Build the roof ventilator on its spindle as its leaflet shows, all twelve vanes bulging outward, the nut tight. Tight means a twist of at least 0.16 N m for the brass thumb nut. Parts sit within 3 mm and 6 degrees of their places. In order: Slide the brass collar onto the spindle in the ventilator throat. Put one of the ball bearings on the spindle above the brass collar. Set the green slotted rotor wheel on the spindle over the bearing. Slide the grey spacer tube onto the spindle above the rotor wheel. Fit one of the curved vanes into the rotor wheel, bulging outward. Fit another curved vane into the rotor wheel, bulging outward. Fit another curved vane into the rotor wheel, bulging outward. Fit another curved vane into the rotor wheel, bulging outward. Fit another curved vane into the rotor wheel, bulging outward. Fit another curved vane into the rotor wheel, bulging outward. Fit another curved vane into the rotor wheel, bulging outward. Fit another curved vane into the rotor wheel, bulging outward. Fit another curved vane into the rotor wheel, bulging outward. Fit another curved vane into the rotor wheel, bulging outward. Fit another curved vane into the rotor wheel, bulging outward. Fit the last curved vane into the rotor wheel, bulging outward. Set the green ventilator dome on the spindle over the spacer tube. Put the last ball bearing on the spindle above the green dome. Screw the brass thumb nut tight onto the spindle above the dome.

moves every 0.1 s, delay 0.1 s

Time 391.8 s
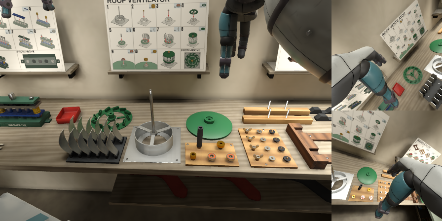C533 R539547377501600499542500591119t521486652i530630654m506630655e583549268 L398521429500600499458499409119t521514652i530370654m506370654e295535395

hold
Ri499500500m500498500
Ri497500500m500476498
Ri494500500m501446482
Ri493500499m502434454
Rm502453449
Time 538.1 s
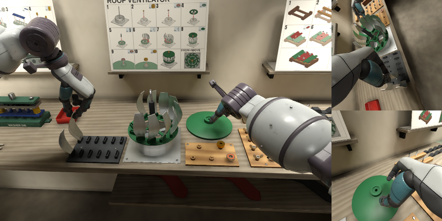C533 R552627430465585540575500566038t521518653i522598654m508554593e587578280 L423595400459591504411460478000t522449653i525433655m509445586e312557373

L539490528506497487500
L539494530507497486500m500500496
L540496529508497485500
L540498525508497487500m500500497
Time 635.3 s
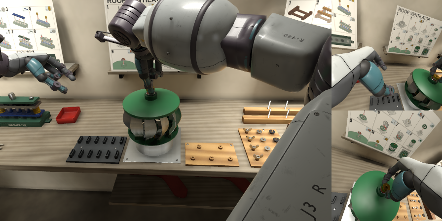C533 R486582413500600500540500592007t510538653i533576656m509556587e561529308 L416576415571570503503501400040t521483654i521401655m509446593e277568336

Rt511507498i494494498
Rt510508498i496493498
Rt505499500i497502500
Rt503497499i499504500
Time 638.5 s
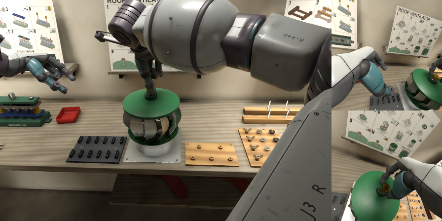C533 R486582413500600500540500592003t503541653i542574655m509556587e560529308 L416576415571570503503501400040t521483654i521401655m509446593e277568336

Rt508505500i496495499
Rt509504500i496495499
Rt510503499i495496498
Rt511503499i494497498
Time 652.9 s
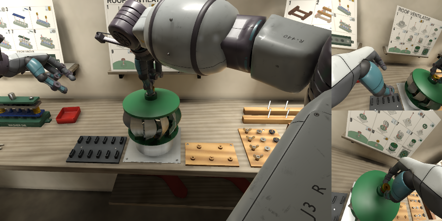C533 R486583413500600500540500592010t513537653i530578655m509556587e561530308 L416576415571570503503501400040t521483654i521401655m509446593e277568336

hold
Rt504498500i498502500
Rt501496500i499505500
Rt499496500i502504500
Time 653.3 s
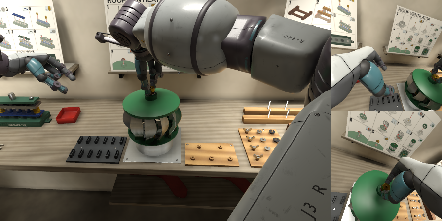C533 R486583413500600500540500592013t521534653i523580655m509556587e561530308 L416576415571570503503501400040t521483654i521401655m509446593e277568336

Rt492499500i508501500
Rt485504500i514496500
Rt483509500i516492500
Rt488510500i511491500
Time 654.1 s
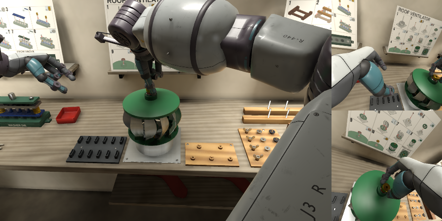C533 R486582413500600500540500592001t504543653i541572655m509556587e561530308 L416576415571570503503501400040t521483654i521401655m509446593e277568336

Rt508504500i496495499
Rt509503499i495496498
Rt510503499i494497498
Rt511504499i493497498
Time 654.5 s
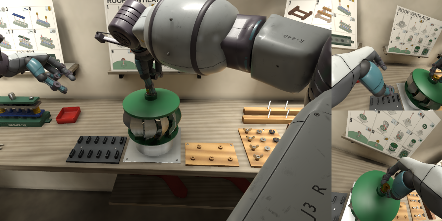C533 R486582413500600500540500592003t507541653i538573656m509556587e561530308 L416576415571570503503501400040t521483654i521401655m509446593e277568336

Rt512504499i492496498
Rt512505498i492495498
Rt511507498i493494498
Rt510508498
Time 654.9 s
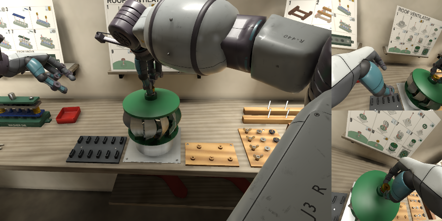C533 R486582413500600500540500592011t515536653i529579656m509556587e561530308 L416576415571570503503501400040t521483654i521401655m509446593e277568336

Rt504499500i497502500
Rt503497500i499504500
Rt500496500i500505500
Rt495498500i505502500
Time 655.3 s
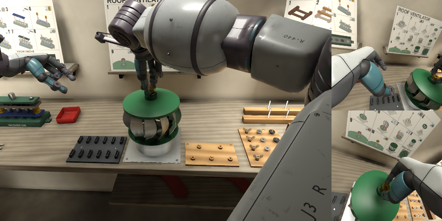C533 R486582413500600500540500592015t521533653i523582656m509556587e561530308 L416576415571570503503501400040t521483654i521401655m509446593e277568336

Rt488502500i512498500
Rt483507500i516493500
Rt485509499i514491499
Rt493509499i506492499
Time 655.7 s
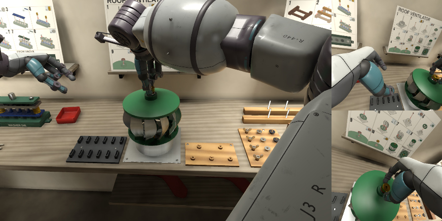C533 R486582413500600500540500592014t510534654i535581656m509556587e561530308 L416576415571570503503501400040t521483654i521401655m509446593e277568336

Rt502509499i499492499
Rt507509500i495491499
Rt508506500i495493499
Rt508505500i496495499
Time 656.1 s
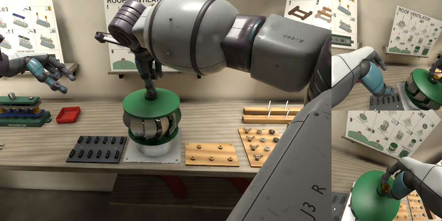C533 R486582413500600500540500592001t504543653i540572655m509556587e561530308 L416576415571570503503501400040t521483654i521401655m509446593e277568336

Rt508504500i495496498
Rt509504499i494496498
Rt511503499i493497498
Rt512504498i493496497
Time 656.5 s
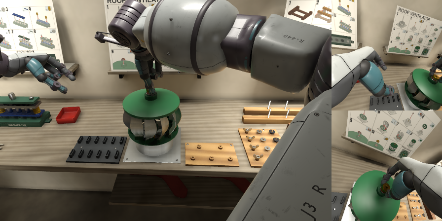C533 R486582413500600500540500592004t507541653i537574656m509556587e561530308 L416576415571570503503501400040t521483654i521401655m509446593e277568336

Rt512505498i492495497
Rt512506498i493494498
Rt510507498i494493498
Rt505500500i496501500
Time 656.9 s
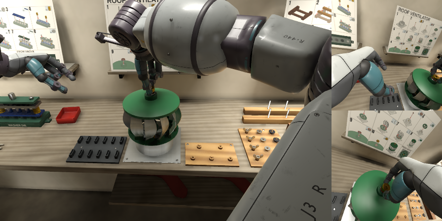C533 R486583413500600500540500592011t517536653i527579655m509556587e561530308 L416576415571570503503501400040t521483654i521401655m509446593e277568336

Rt503498500i498503500
Rt502496500i500505500
Rt498497500i503503500
Rt491500500i510500500
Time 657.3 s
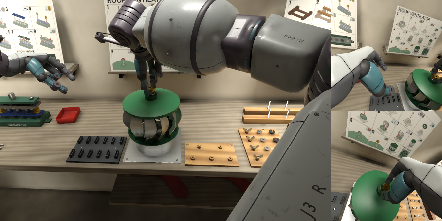C533 R486582413500600500540500592016t522533653i523582655m509556587e561530308 L416576415571570503503501400040t521483654i521401655m509446593e277568336

Rt484505500i515495500
Rt483509500i515491500
Rt489509499i509491499
Rt499509499i502492499
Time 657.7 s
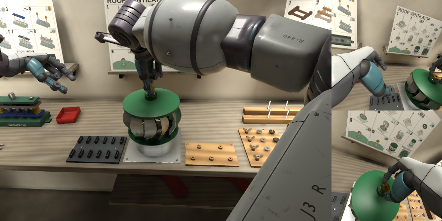C533 R486582413500600500540500592012t506535653i539579656m509556587e561530308 L416576415571570503503501400040t521483654i521401655m509446593e277568336

Rt506510499i496491498
Rt508509499i495491498
Rt508505500i496495499
Rt508504500i495496499
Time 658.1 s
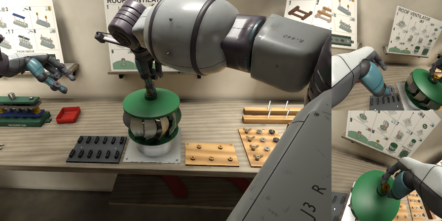C533 R486582413500600500540500592000t504543653i540571655m509556587e561530308 L416576415571570503503501400040t521483654i521401655m509446593e277568336

Rt509503500i494496499
Rt510503499i493497498
Rt512504499i493496498
Rt512505498i492496497
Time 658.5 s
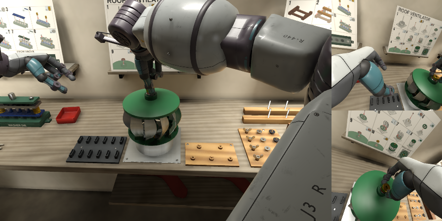C533 R486582413500600500540500592005t508540653i536575656m509556587e561530308 L416576415571570503503501400040t521483654i521401655m509446593e277568336

Rt512506498i493495498
Rt511507498i494494498
Rt509508498i496493498
Rt504499500i497502500
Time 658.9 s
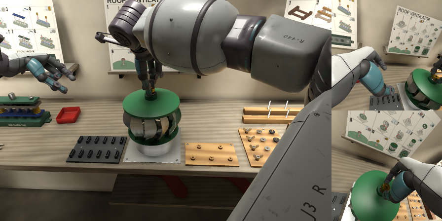C533 R486583413500600500540500592012t518535653i526579656m509556587e561530308 L416576415571570503503501400040t521483654i521401655m509446593e277568336

Rt502496500i499505500
Rt500496499i501504500
Rt494498500i507502500
Rt486503500i513497500
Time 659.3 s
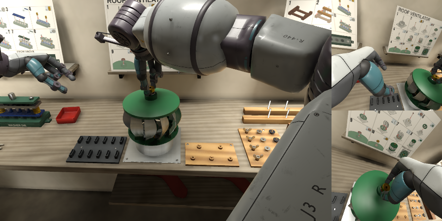C533 R486582413500600500540500592017t522532653i524583655m509556587e561530308 L416576415571570503503501400040t521483654i521401655m509446593e277568335

Rt482508500i516493500
Rt486510500i512491500
Rt495509499i505491499
Rt504509499i498491498
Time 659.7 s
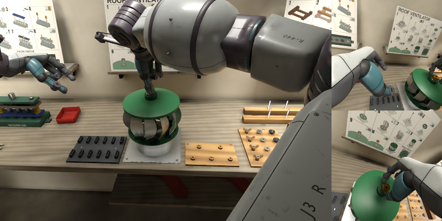C533 R486582413500600500540500592009t503537653i541578656m509556587e561530308 L416576415571570503503501400040t521483654i521401655m509446593e277568336

Rt508509499i495491498
Rt508505500i495494499
Rt508504500i496495499
Rt509503500i495496499
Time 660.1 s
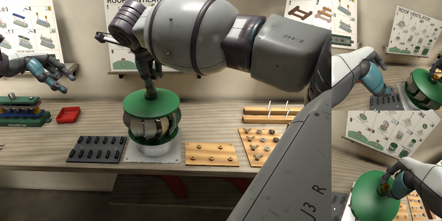C533 R486582413500600500540500592000t505543653i540572655m509556587e561530308 L416576414571570503503501400040t521483654i521401655m509446593e277568336

Rt510503499i494496498
Rt511503499i493497498
R500501500t512504498i492496497
Rt512505498i492495497
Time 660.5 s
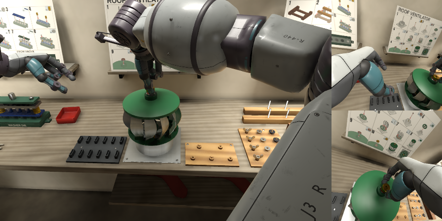C533 R486582413500600500540500592007t510539653i535575656m509556587e561530308 L416576415571570503503501400040t521483654i521401655m509446593e277568336

Rt512507498i493494498
Rt510508498i495493498
Rt505500500i497501500
Rt502497500i498504500
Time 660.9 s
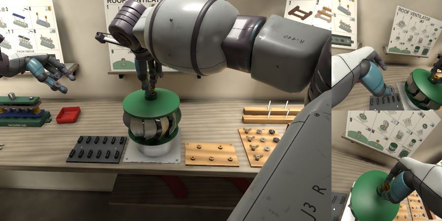C533 R486583413500600500540500592012t520535653i525579655m509556587e561530308 L416576415571570503503501400040t521483654i521401655m509446593e277568336

Rt501496500i500505500
Rt497497500i504503500
Rt489501500i511499500
Rt483506500i516494500
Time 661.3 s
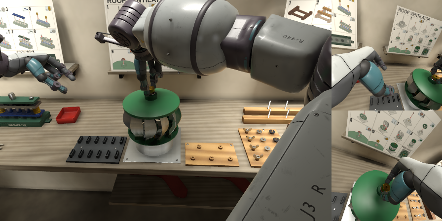C533 R486583413500600500540500592018t521531653i524584655m509556587e561530308 L416576415571570503503501400040t521483654i521401655m509446593e277568335

Rt484510500i515491500
Rt492510499i508491499
Rt501510499i500491499
Rt506509499i495491498
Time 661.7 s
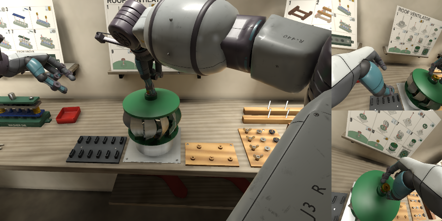C533 R486583413500600500540500592006t503539653i543575655m509556587e561530308 L416576415571570503503501400040t521483654i521401655m509446593e277568336

Rt507508499i494492498
Rt507505500i495495499
Rt508504500i495496499
Rt510503499i495496498
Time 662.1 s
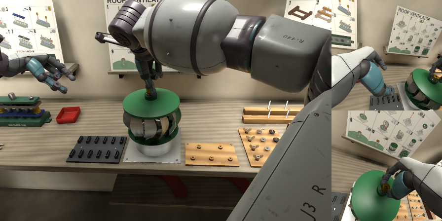C533 R486583413500600500540500592000t505543653i539572655m509556587e561530308 L416576415571570503503501400040t521483654i521401655m509446593e277568336

Rt511503499i494497498
Rt512504499i493496498
Rt512505499i492496498
Rt512506498i492495498
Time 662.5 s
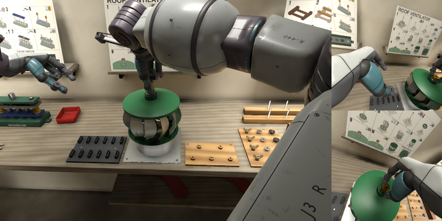C533 R486583413500600500540500592008t511538653i533576656m509556587e561530308 L416576415571570503503501400040t521483654i521401655m509446593e277568336

Rt511507498i494494498
hold
Rt504498500i498503500
Rt502496499i499505500
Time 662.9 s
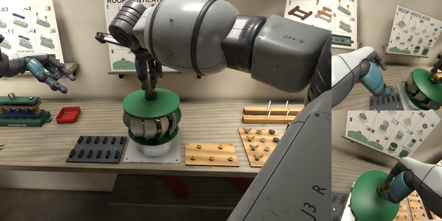C533 R486583413500600500540500592013t520535653i524579656m509556587e561530308 L416576415571570503503501400040t521483654i521401655m509446593e277568336

Rt499496500i501504500
Rt492499500i508501500
Rt485504500i514496500
Rt483509500i516492500
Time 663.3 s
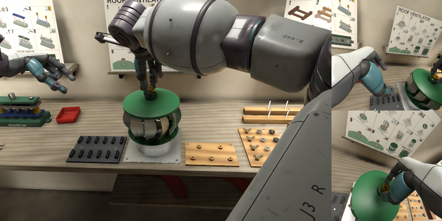C533 R486583413500600500540500592019t519531653i526584656m509556587e561530308 L416576415571570503503501400040t521483654i521401655m509446593e277568335

Rt488510499i511491499
Rt496509499i503492499
Rt504509499i497491498
Rt507509500i494491499
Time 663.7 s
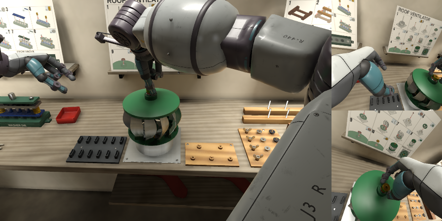C533 R486583413500600500540500592004t503541653i542574655m509556587e561530308 L416576415571570503503501400040t521483654i521401655m509446593e277568336

Rt508505500i495495499
Rt508504500
Rt509504500i495496498
Rt510504499i494496498
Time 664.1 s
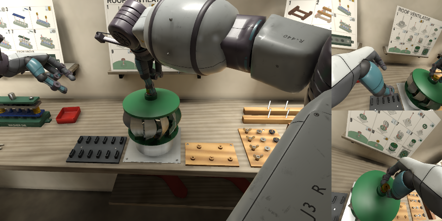C533 R486582413500600500540500592002t506542653i538573656m509556587e561530308 L416576414571570503503501400040t521483654i521401655m509446593e277568336

Rt511504499i493497498
Rt512504498i492496498
Rt512505498i492495498
Rt511507498i493494498
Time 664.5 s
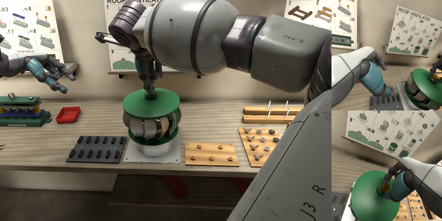C533 R486583413500600500540500592009t512537653i532577656m509556587e561530308 L416576415571570503503501400040t521483654i521401655m509446593e277568336

Rt510508498
Rt504500500i497502500
Rt503497500i499504500
Rt501496499i500505499
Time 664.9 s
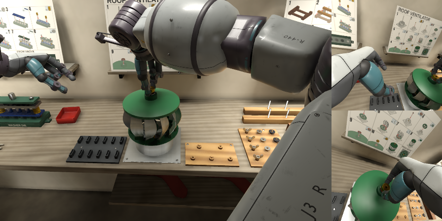C533 R486583413500600500540500592013t521534653i524580656m509556587e561530308 L416576415571570503503501400040t521483654i521401655m509446593e277568336

Rt495498499i505503499
Rt487502500i512499500
Rt483507500i516493500
Rt485509500i514491500
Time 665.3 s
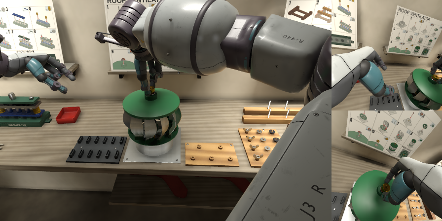C533 R486583413500600500540500592018t516532653i529584655m509556587e561530308 L416576415571570503503501400040t521483654i521401655m509446593e277568336

Rt493509500i506491500
Rt502509499i499491499
Rt508510499i495491498
Rt508506500i495494499
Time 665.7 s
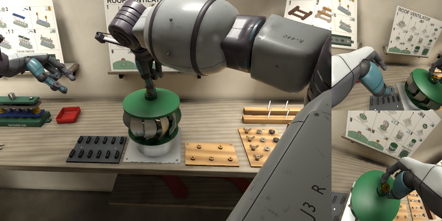C533 R486583413500600500540500592002t503542653i541573655m509556587e561530308 L416576415571570503503501400040t521483654i521401655m509446593e277568336

Rt508504500
Rt508504500i495496499
Rt509503499i494496498
Rt510503499i493496498
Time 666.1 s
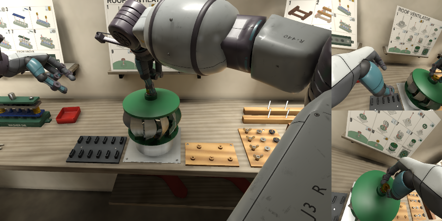C533 R486582413500600500540500592002t506542653i538573656m509556587e561530308 L416576414571570503503501400040t521483654i521401655m509446593e277568336

Rt512504498i493496497
Rt512505498i492495497
Rt512506498i493495498
Rt510508498i494493498
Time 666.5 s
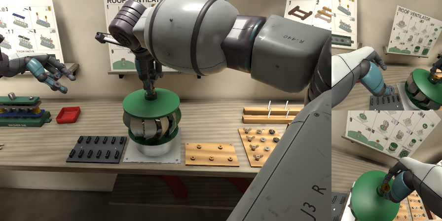C533 R486583413500600500540500592010t514536653i530578655m509556587e561530308 L416576415571570503503501400040t521483654i521401655m509446593e277568336

Rt505500500i496501500
Rt503498500i498503500
Rt502496500i500505500
Rt498497500i503503500
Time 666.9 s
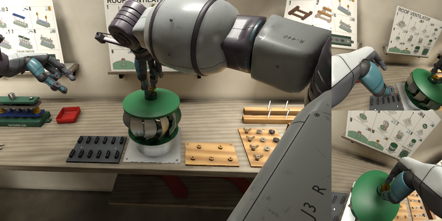C533 R486583413500600500540500592014t521534653i523581656m509556587e561530308 L416576415571570503503501400040t521483654i521401655m509446593e277568336

R500501500t491500500i510500500
Rt484505500i515495500
Rt484509500i516492500
Rt490510499i509491499
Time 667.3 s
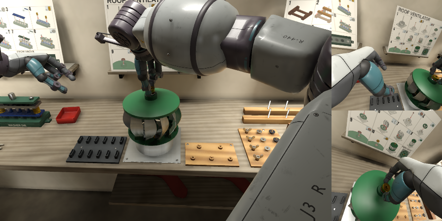C533 R486583413500600500540500592016t512533653i533582656m509556587e561530308 L416576415571570503503501400040t521483654i521401655m509446593e277568336

Rt499509499i502491499
Rt505509499i496491498
Rt507509499i494491498
Rt507505500i495495499
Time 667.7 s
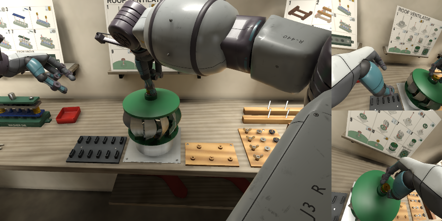C533 R486583413500600500540500592001t504543653i541571655m509556587e561530308 L416576415571570503503501400040t521483654i521401655m509446593e277568336

Rt508504500i495496499
Rt510503500i495496499
Rt511503499i494497498
R500500500t512504499i493496498
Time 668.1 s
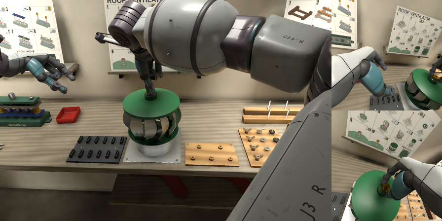C533 R486583413500600500540500592004t507541653i537574656m509556587e561530308 L416576415571570503503501400040t521483654i521401655m509446593e277568336

Rt512505498i492496497
Rt512506498i493495498
Rt511507498i494494498
Ri496493498
